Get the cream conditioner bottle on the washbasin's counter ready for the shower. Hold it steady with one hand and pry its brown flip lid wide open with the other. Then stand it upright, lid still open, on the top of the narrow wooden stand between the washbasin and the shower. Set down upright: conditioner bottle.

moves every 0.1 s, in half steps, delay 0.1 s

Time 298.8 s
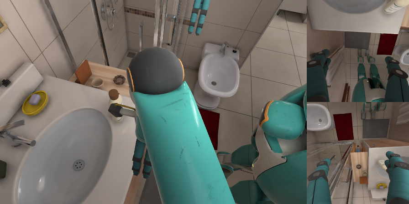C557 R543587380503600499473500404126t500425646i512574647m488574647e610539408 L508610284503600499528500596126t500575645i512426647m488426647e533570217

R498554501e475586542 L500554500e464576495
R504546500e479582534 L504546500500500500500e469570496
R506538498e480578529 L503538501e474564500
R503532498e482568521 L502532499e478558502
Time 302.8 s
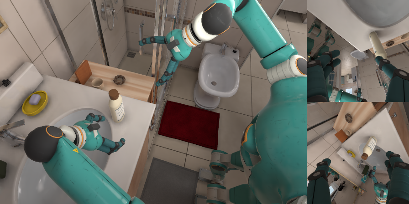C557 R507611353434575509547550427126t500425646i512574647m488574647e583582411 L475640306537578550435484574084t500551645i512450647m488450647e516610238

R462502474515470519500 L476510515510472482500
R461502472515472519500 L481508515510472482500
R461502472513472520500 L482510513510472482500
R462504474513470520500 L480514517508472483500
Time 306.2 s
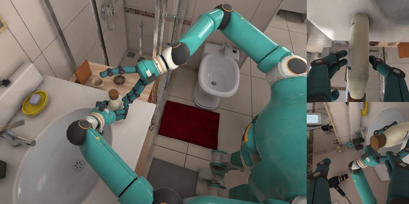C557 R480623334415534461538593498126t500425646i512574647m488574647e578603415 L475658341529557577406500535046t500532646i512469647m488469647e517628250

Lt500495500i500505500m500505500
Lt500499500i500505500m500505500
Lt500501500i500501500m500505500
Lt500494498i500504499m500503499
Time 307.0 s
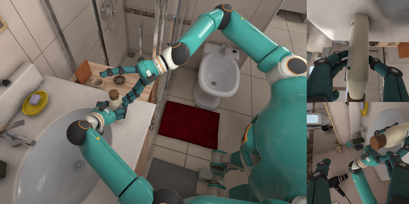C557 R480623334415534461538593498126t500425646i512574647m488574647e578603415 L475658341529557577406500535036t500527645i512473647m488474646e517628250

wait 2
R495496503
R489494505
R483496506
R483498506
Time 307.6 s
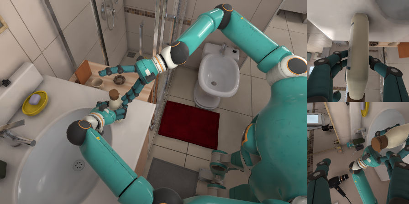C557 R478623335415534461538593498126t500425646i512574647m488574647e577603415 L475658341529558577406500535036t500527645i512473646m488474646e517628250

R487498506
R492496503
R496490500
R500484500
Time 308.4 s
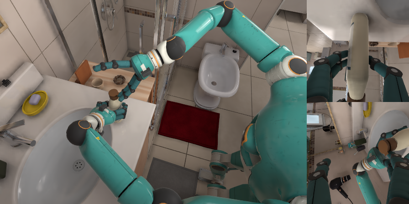C557 R475617336415534461538593498126t500425646i512575646m488574647e577598414 L475658341529557577406501535036t500527645i512473646m488474646e517628250

R479484508
R473486510
R469488510
R469494510
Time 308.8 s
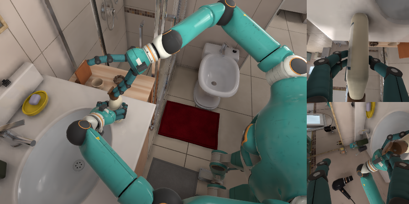C557 R470614338415534461538593498126t500425646i512573647m488574647e575596411 L475658341529558577406501535036t500527645i512473646m488475646e517628250

R470500512
R471504511
R475506509e492498491
R481506507e492496491
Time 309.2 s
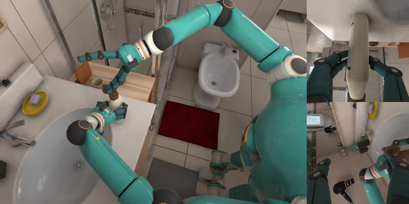C557 R464614340415534461538593498126t500425646i512573647m488574647e573596409 L475658341529558577406501535036t500527645i512473646m488475646e517628250

R489506505
hold
Ri500501500
hold
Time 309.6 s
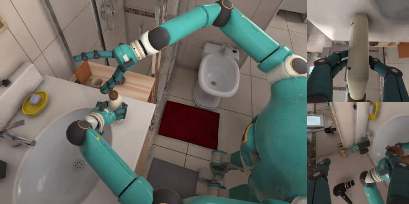C557 R462615341415534461538593498126t500425646i512572647m488574647e573596408 L475658341529557577406501535036t500527645i512474646m488475646e517627250

R500498500
R504484502i500503499
R509464504
R525438506 L500494500
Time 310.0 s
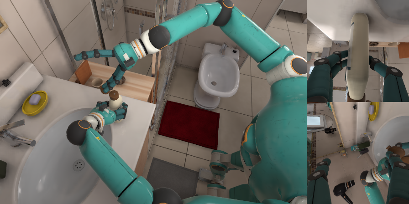C557 R463613341415534461538592498126t500425646i512574647m488574647e573595409 L475658341529557577406501535036t500527645i512473646m488475646e517627250

R540424508 L500486500
R556416510i500499500e545454519 L500474500
R563414510 L500468500
R562418508 L499470498
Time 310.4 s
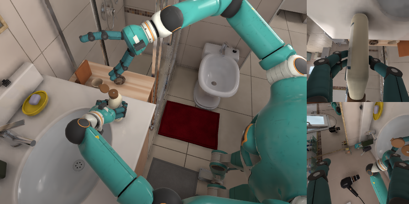C557 R472596343414534461537593498126t500425646i512574647m488574647e579588411 L475655341529558577406500535036t500527645i512473646m488475646e517626250

R555430508 L499478498
R542446507i500501500 L500488500
R528462503 L500494500
R513480501 L500498500
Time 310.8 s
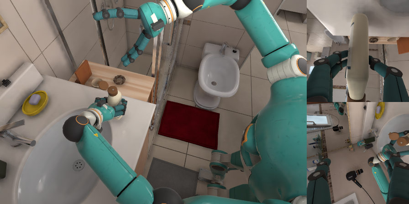C557 R483582345414534461538593498126t500425646i512574647m488574647e588581415 L475651341529558577406500535036t500527645i512473646m488475646e516624249

R503494501
hold
hold
L505498516500496500500
L510498534500492500500
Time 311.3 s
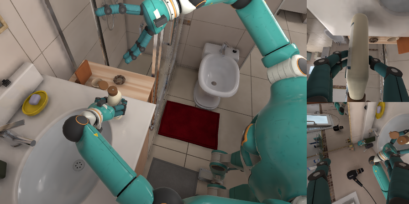C557 R483581345415534461538593498126t500425646i512574647m488574647e589581415 L475651342528557577406500534036t500527645i512473646m488475646e516624250

L516500556500488500500
L520500573500482500500
L524498587500480500500
L524496594500478500500
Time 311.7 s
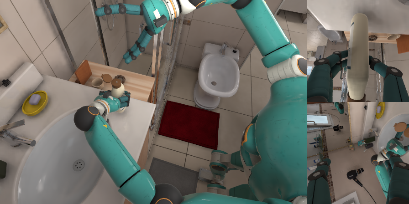C557 R483581345415534461538593498126t500425646i512574647m488574647e589581415 L478651352522558579403501526036t500527645i512474646m488475646e517624252

L526498597500476500500
L526498597500476500500
L526498597500478500500
L525502593500478500500
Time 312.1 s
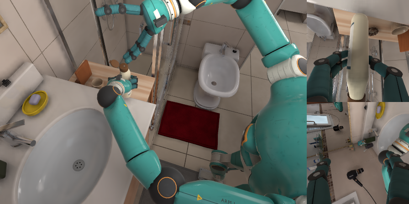C557 R483581345415534461538593498126t500425646i512574647m488574647e589581415 L484651376507558581400501508036t500527645i512474646m488475646e520622267

L523520585501476502500
L520540573501478502500
L513558546500482500500
L505566523500486500500
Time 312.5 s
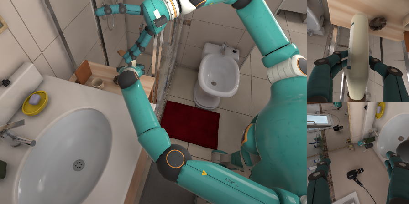C557 R483581345415534461538593498126t500425646i512574647m488574647e589581415 L488657393494558582400501492036t500527645i512474646m488475646e525623279

L503558508500492500500
L501540502500496500500
L500518500
L500506500
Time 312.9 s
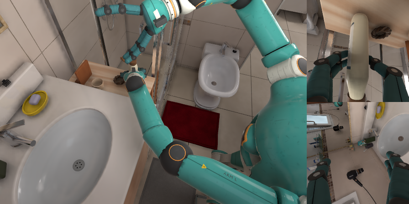C557 R483581345415534461538593498126t500425646i512574647m488574647e589581415 L489667395490558581401501487036t500527645i512474646m488475646e526627280

hold
hold
hold
L499504498
L499508498
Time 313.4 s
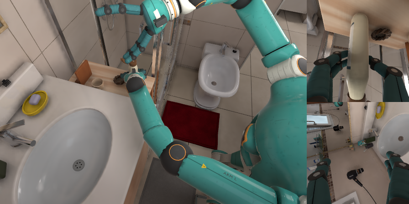C557 R483581345415534461538593498126t500425646i512574647m488574647e589581415 L489668395490558581401501487036t500527645i512474646m488475646e526627280

L500512500
L500512500
L502498499
hold
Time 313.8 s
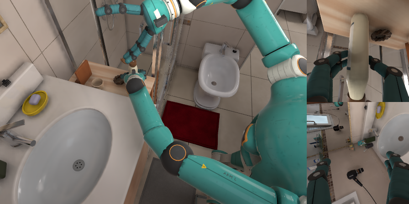C557 R483581345415534461538593498126t500425646i512574647m488574647e589581415 L489669395490558581401501487036t500527645i512474646m488475646e527628280

hold
hold
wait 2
L500500500t500484495i500513497m500512497
Lt500497500i500502500m500502500
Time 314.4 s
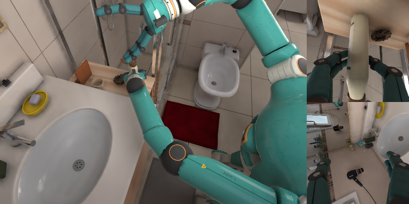C557 R483581345415534461538593498126t500425646i512574647m488574647e589581415 L489669395490558581401501487036t500527645i512474646m488475646e527628280

Lt500501500i500499500m500499500
Lt500502500i500498500m500498500
Lt500503500i500497500m500497500
Lt500506500i500494500m500494500
Lt500510500i500491500m500491500
Lt500508500i500493500m500492500
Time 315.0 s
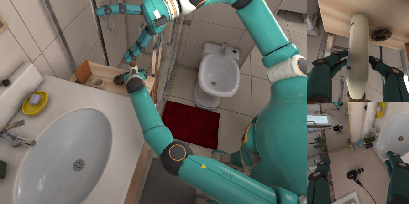C557 R483581345415534461538593498126t500425646i512574647m488574647e589581415 L489669395490558581401501487044t500531646i512470647m488471647e527628280

Lt500504500
Lt500501500
L501498497
L501492487
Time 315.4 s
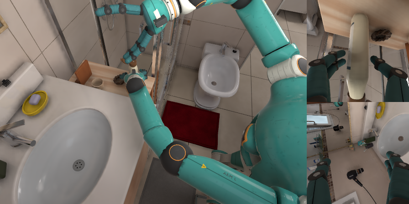C557 R483581345415534461538593498126t500425646i512574647m488574647e589581415 L489669395490558581401501487059t500539646i512463647m488463647e526628280

L502482473
L505470452
L508462434
L511456420500500500500
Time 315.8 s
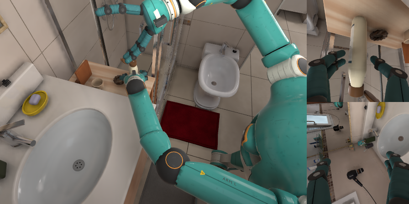C557 R483581345415534461538593498126t500425646i512574647m488574647e589581415 L489665389490558581401501487059t500539646i512463647m488463647e522624272

L511452417
L510454423
L510462437
L506474454
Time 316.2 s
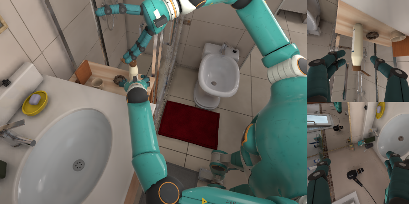C557 R483581345415534461538593498126t500425646i512574647m488574647e589581415 L492655370489558581401500486059t500539646i512463647m488463647e516613249

L505484473
L502492489
L501498497
hold
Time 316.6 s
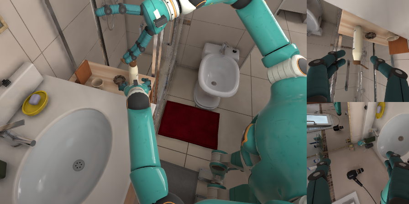C557 R483581345415534461538593498126t500425646i512574647m488574647e589581415 L492652365489558581401501486059t500539646i512463647m488463647e516612245

hold
hold
hold
hold
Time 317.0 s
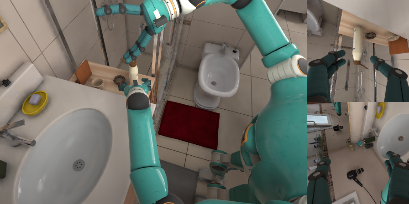C557 R483581345415534461538593498126t500425646i512574647m488574647e589581415 L493652365489558581401501487059t500539646i512463647m488463647e516612245

hold
hold
hold
hold
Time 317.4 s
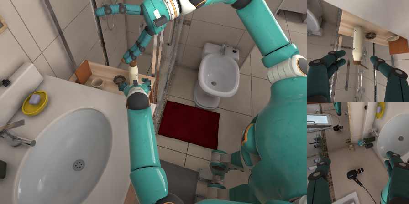C557 R483581345415534461538593498126t500425646i512574647m488574647e589581415 L493652365489558581401501487059t500539646i512463647m488463647e516612245

done
